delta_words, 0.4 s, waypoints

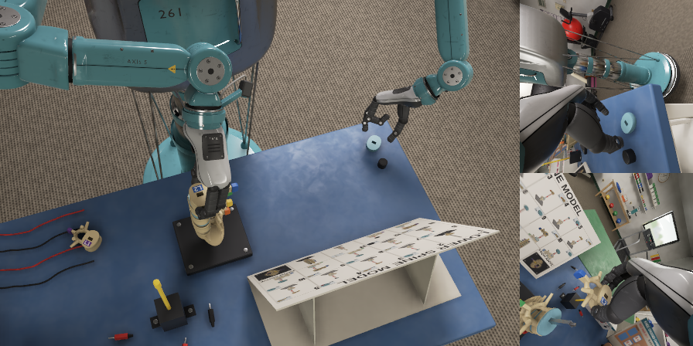R -87 820 412, -33 94 -11, 32 0 -95, 38, tips 16 21 124, 24 74 125, 6 74 125. L 301 1099 725, -25 84 -48, 89 0 -46, 32, tips 15 -14 124, 15 -79 126, 7 -44 74. Base. Camera 1151, 1 87 48, 100 -1 0

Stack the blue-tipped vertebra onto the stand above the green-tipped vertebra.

R left 16 down 8 away 46 tipaway 1 cw 4 tipright 3 close 15t502521495i498489498m500492498 L right 0 open 1t500499500i500500500m500500500
